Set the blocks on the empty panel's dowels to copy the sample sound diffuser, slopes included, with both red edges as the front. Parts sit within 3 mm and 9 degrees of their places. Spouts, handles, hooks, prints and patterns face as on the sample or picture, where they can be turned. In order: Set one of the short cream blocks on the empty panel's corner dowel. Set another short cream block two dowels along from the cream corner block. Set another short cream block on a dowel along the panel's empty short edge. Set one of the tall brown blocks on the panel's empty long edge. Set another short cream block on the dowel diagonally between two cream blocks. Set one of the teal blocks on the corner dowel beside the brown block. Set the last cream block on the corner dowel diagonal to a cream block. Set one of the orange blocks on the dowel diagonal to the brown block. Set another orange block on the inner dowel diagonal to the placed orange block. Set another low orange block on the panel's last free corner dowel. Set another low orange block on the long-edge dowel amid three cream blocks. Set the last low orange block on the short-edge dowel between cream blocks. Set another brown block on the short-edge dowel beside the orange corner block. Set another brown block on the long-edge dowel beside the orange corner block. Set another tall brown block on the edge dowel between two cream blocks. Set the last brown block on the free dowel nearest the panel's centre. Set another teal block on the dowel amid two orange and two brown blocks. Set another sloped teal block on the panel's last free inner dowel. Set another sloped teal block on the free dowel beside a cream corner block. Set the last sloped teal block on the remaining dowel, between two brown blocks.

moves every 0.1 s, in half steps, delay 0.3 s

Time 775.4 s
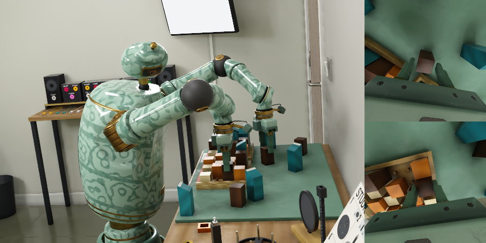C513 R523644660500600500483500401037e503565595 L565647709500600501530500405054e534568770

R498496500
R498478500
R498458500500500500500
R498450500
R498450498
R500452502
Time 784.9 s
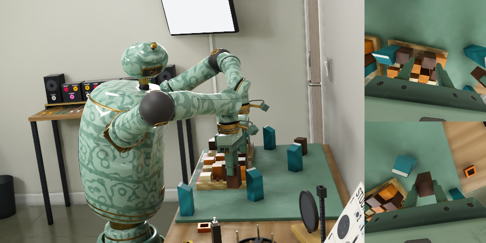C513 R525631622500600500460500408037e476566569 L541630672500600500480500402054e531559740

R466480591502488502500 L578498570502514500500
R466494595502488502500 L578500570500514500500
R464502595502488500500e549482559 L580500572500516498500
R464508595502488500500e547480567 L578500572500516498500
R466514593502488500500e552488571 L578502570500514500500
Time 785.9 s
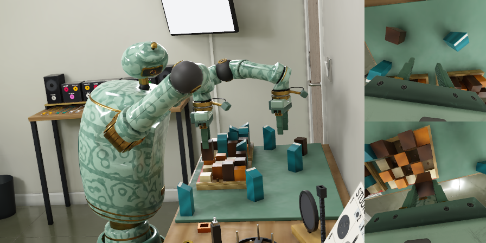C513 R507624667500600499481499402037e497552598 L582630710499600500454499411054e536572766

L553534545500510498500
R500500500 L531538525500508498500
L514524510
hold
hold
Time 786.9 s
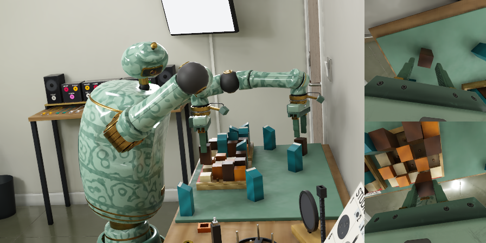C513 R506629672500600500483500401037e501554603 L602640729500600500441500419054e539585765

R500534500 L500510500
R498538500 L498510500
R498536500 L498510500
R498528500 L500510500
R498520500 L500510500
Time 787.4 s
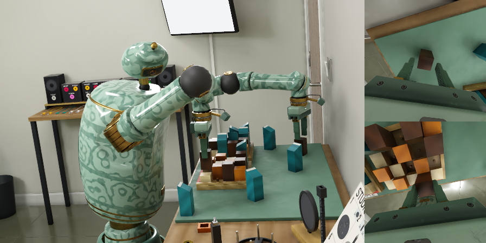C513 R506634672498600500484499401037e503556604 L603642728500600500440500420054e540586765

R498516500 L498510500
R498518500 L498510500
R498522500 L498508500
R498524500 L500506500
R498518500
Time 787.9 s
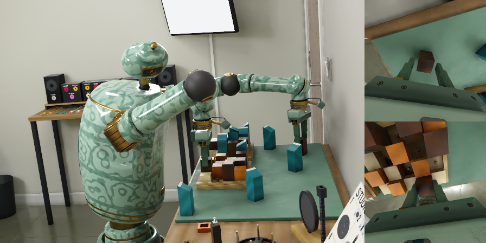C513 R506642672499600500484500401037e506560605 L602645728500600500440500420054e540588765

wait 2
R500506498 L500500500
R500502498500500500517 L500500500498500500460
R500500498 L500498500498500500460
R498498500 L498498500500500500460
hold
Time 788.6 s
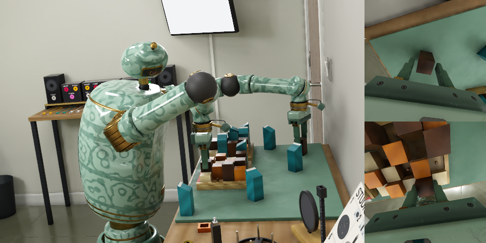C513 R505644672499600500484500401037e507561605 L602647728500600500440500420054e540589765

R498494500 L498492500
R500470500 L496468498500506500500
R498444498 L490440494500514500500e496464500
R494432488500500502500 L476418487500520500500
R489434474500502506500 L460408479500526500500
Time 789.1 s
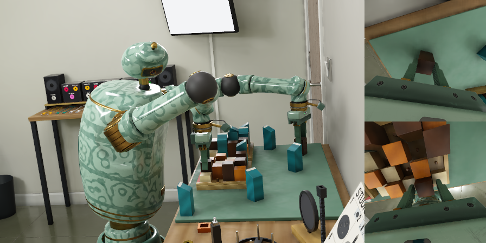C513 R505644672499600500484500401054e507561605 L602647728500600499440499420037e540588765

R481452444502502512500e451486439 L443412471500528500500
R470472417502502514500 L431422465502528502500
R466486401502502514500 L421432458502530502500
R466496397502502516500 L415442452500530502500
R466500399502502516500 L411454452500528502500
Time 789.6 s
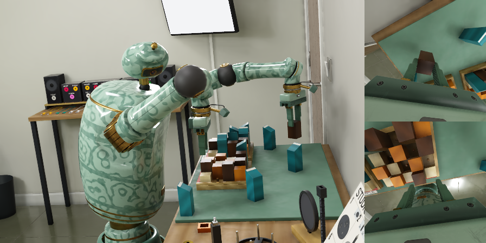C513 R504628666495600501483500401054e497555595 L595626724501600499426500433037e537576769

R466500397500502516500 L407462452500528502500
R464502397500502516500 L403472450500528502500
R466502399500502516500 L401478446500528502500
R466504399500502516500 L401486446500530502500
R468508403500502514500e419564460 L401494446500530502500
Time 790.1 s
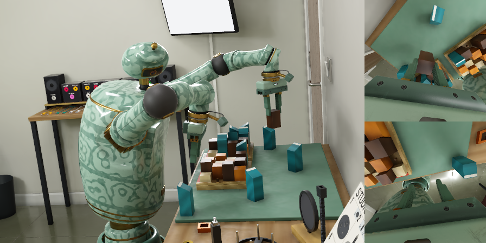C513 R495626638481598504481500402054e476564570 L572611711500600500410500456037e533566771

R472514423500502512500e439562471 L399498446500528500500
R481518446498502510500 L399500446500528500500
R489514472 L401504448500530502500
L403514448500530502500
L409534450500528502500
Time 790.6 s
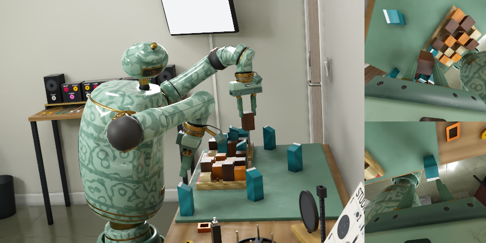C513 R487628612468594508479501402054e453580557 L546608696501600500402501481037e531560767

L421552456498528502500
L447560471498522502500
L472558487498516502500
L488536494
L496510498500502500500
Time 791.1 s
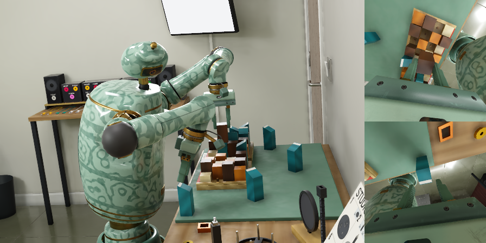C513 R486630609466594507479499402054e451582556 L521615683501600501400501509037e532559754

hold
hold
R500506500 L498504500498500498500
R500514498 L496510498
R498518498 L496522498498502498500
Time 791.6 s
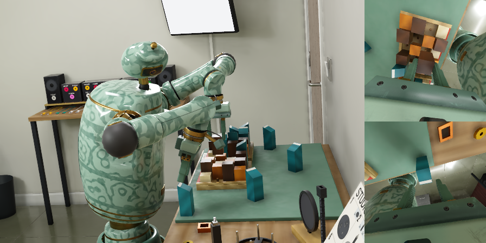C513 R486630609466594507479499402054e451582556 L518623681500600501401500516037e535564751

R498518500 L498534500
R500516500 L500540500
R500516500 L498540500
R500518500 L498540500
R498518500 L500538500
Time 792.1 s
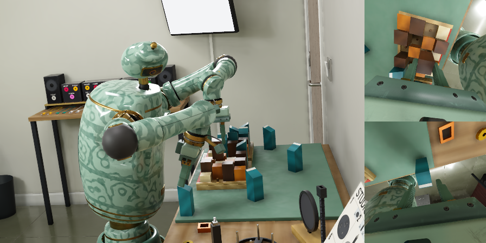C513 R486633608466594507479499402054e451583556 L517628680501600499401501517037e536567750

R498516500 L500528502
R500516502 L498518502
R500512502 L498516500
R498506500 L500518500
L500522500
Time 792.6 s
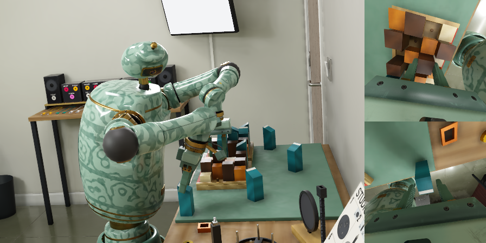C513 R486638608466594507479499402054e451585556 L517638680501600499401501517037e538574749

L498524502
L498518502
hold
hold
L500506502
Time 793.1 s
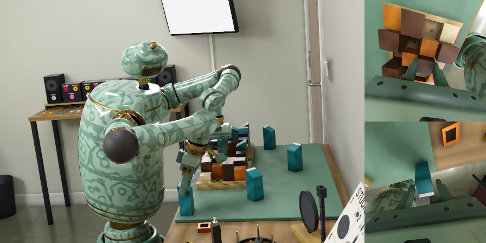C513 R486640608466594507479499402054e451585556 L517642680502600499401502517037e539577749

R502500500500502500460 L500500502500500500517
R502500502500502500460
R500498502500500500460
R498498500500500500490 L498498500
R498496500500500500490 L498492500
R500480502500494500490 L500468500
R502460504500484500500 L502444504500498500500
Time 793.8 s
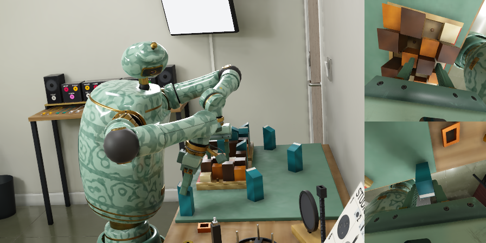C513 R486640609466594507478499402037e451585556 L517643681501600499401501517054e539577749

R504448508500474500500 L514430520500486500500
R508442516500468500500 L529428539500474502500
R517444524500466500500e542446521 L547446563500468502500
R521450532500466500500 L562466579502466500500
R523454538500464500500 L568484587502466500500
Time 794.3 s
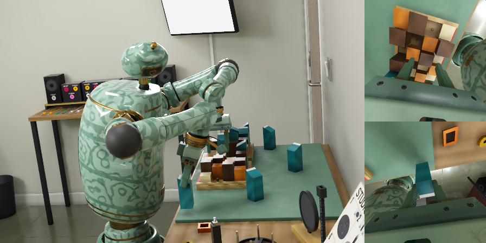C513 R486635609466594504486499401037e454581557 L518634681502600499401502515054e537569752

R525460541500464500500 L568494587500466500500
R529466545500466500500 L568498589500464500500
R531472547500466500500 L568500589502464500500
R531478549502464500500 L568502589502464500500
R533482549502464500500 L570502587502464500500
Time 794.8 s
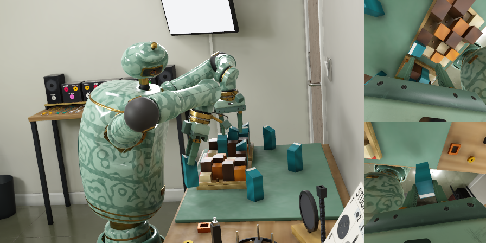C513 R492620618467594491523499403037e467567565 L535624703501600499402501481054e531566776

R535486551500466500500 L570502589502466500500
R533490551500466500500 L568504589502466500500
R533496553500464500500 L568506587500464498500
R535498553502464500500e543478561 L568508587500464498500
R535500553502464500500 L568514587502466500500
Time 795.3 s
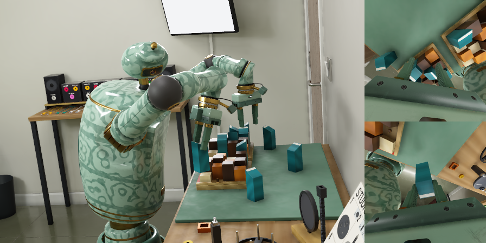C513 R501614632471594481554500416037e483557579 L553624727500600500414500449054e524570794

R535500551500466498500 L566518583502466500500
R537500553500466498500 L551524565502472500500
R535500553502464500500 L535528543502480498500
R535502553502464500500 L516518520
R535502551500466498500 L504506506500498498500
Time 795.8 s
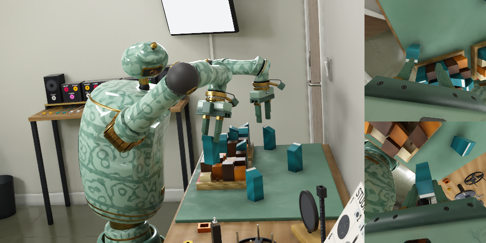C513 R511614647478594472579500439037e495552596 L571627751499600499436499423054e520575802

R533504551500466498500
R533506551500466500500
R527512541500472500500
R519516526500482500500
R508510512502490500500
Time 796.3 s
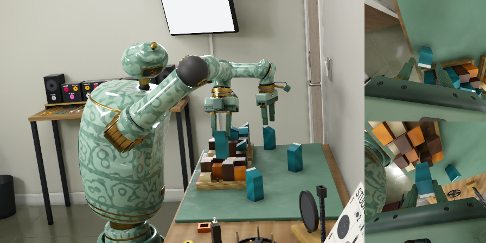C513 R521614662489594467595500469037e502550613 L576631757500600500443500418054e520578803

hold
R498498500500500498500
hold
hold
hold
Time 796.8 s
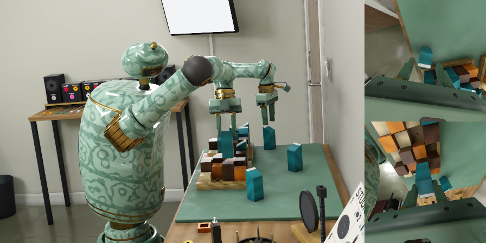C513 R525617669494594466599501484037e505551620 L576631757500600500443500418054e520578803

hold
L498498500
R496498500 L498498498
hold
L498498500
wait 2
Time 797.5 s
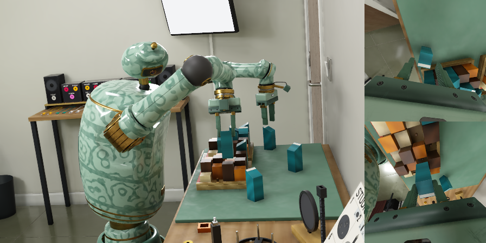C513 R525617669494594466599500484037e505551620 L576631757500600500443500418054e520578803

R500504498 L498508500
R502510498 L496518500
R502522500 L498522500
R500534500502500498500 L500520500
R498540500 L498520500
R500554496 L500522500
R500560494 L502522498
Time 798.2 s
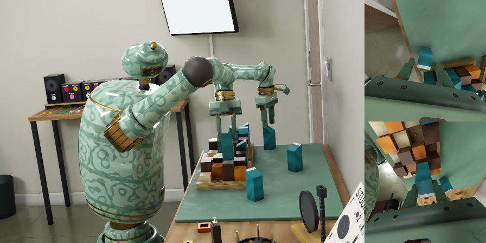C513 R525620668494594466599500484038e506552620 L576635757500600500443500418054e520580803

R500554492 L502520498
R498546492500500500500 L500520498
R498534492 L500520498
R498532492 L500514498
R498534492
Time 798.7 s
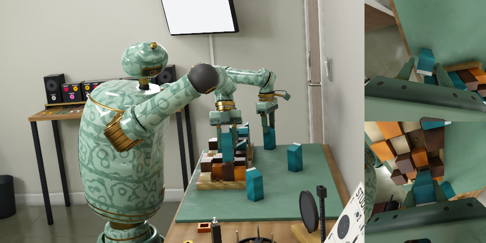C513 R525629669494594466599500483038e509558620 L576641757500600500443500418054e520582804

R498536492 L500500498
R498536492 L500500498
hold
R498518492
hold
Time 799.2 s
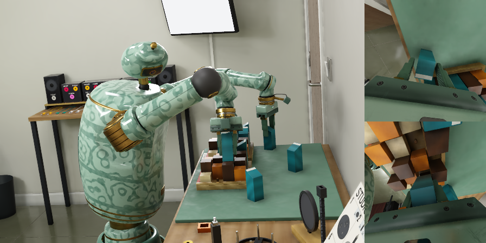C513 R525635669495594466599500483038e511561621 L576644757500600500443500418054e521584804

hold
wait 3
L502498496
hold
L500500498
hold
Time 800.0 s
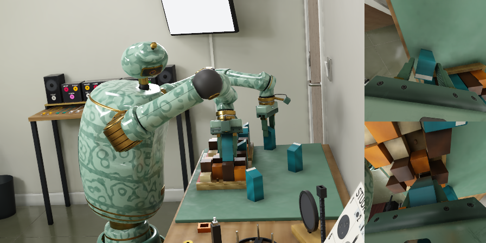C513 R525636669495594465599500483038e512562621 L576644757500600500443500418054e521584804

hold
R500502494
R500490494
R498474494
R502462498502500500500
R526456495510500498500
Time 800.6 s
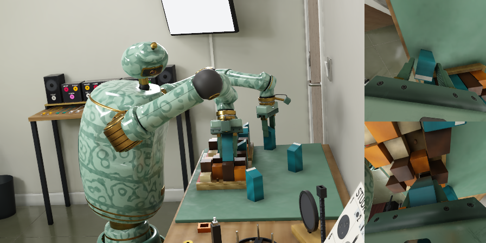C513 R525636669494594466599500483038e512562621 L576644757500600500443500418054e521584804

R556456489520500496500
R582470480528500495500
R596492476530500495500
R594528478532500493500
R582560484532500491500
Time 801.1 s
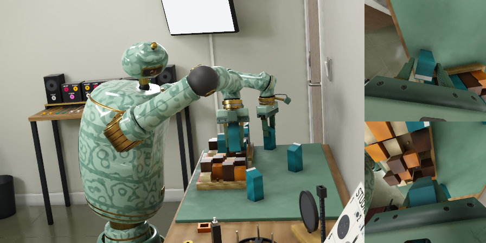C513 R534626667496597477599500483038e508558615 L576644757500600500443500418054e521584804

R560584491532500491500
R540594495530500493500
R520586500526500495500
R506568504518500496500
R500538504510500496500
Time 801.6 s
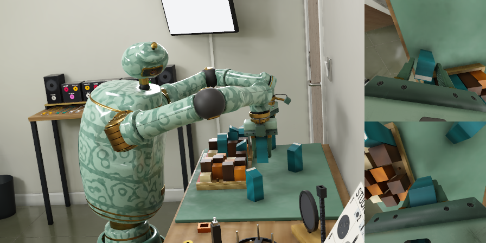C513 R554637663500600504599501483038e511573603 L576644757500600500443500418054e521584804

hold
hold
R498500500
hold
hold
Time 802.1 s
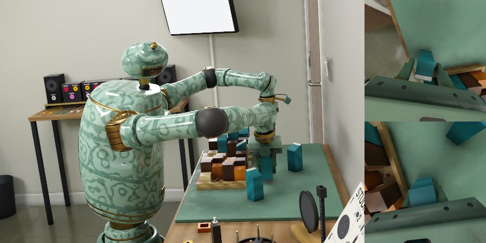C513 R557651663503598518599500483038e511586597 L576644757500600500443500418054e521584804

R498508500
R498516500
R500516500
R500510500
hold
hold
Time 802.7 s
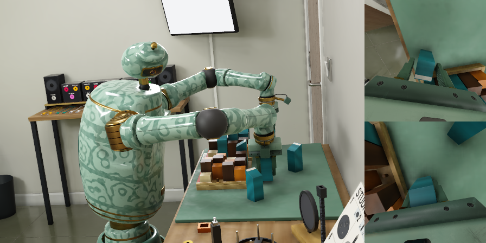C513 R557653663503598518599500483038e511587597 L576644757500600500443500418054e521584804

hold
hold
R498500500500500500516
hold
hold
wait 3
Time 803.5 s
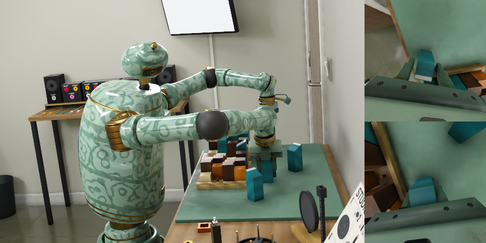C513 R558655663503598518599500483038e511588597 L576644757500600500443500418054e521584804

R498496502
R498484502
R500470500498500500500
R500460498490500502500
R498456498480500504500
R498454500476500505500
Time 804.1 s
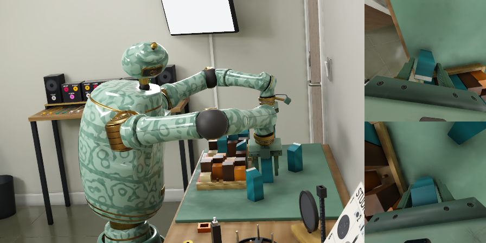C513 R557653663503598518599500483054e511587597 L576644757500600500443500418054e521584804

R498456500478500504500
R498472500486500502500
hold
hold
hold
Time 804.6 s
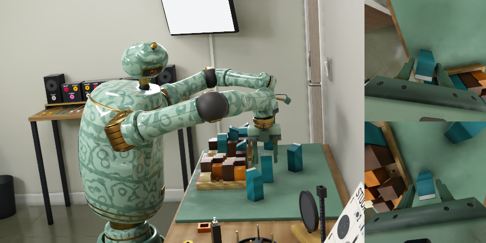C513 R557641663500600501599501483054e513576605 L576644757500600500443500418054e521584804

R500500500
R500500498500498500460
R500500498500498500460
R500500500500498500460
R498500500500500500490
R498494500500500500490
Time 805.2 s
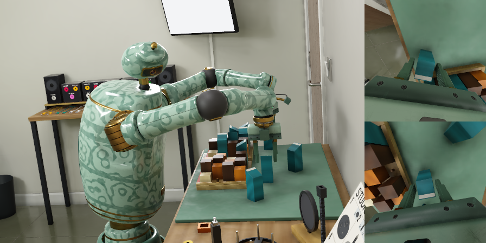C513 R557641662499600500599501484038e513575607 L576644757500600500443500418054e521584804

R498472500500500500490
R500446500
R498424500
R494412502
R474416507
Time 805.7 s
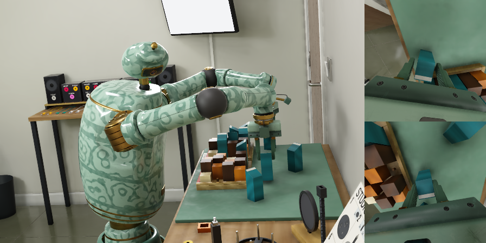C513 R557639662499600500599501484037e513574607 L576644757500600500443500418054e521584804

R450428513
R426450518
R408472520
R402492520
R404504522500502502500
